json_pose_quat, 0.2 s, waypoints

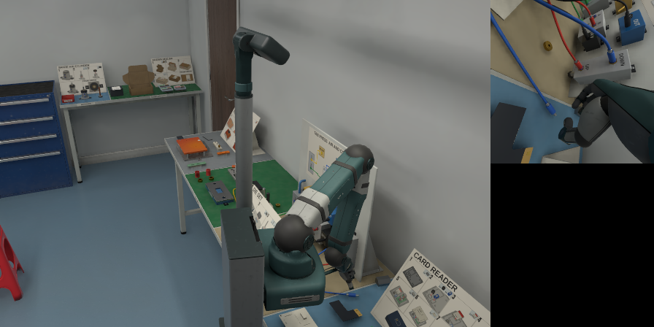R 367 210 928, 41 -22 -89, 34 94 -8, 13, tips 18 27 107, 18 67 108, 7 43 74. Base. Camera -225 -975 2063, 13 89 -44, 99 -15 0
{"arm": {"position": [0.367, 0.210, 0.928], "rotation": [0.226, 0.157, 0.958, -0.078], "gripper": 0.013, "thumb": [0.018, 0.027, 0.107], "index": [0.018, 0.067, 0.108], "middle": [0.007, 0.043, 0.074]}, "base": [0.000, 0.000, 0.000]}

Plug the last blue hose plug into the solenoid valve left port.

{"arm": {"position": [0.379, 0.220, 0.903], "rotation": [0.251, 0.170, 0.952, -0.049], "gripper": 0.014}}
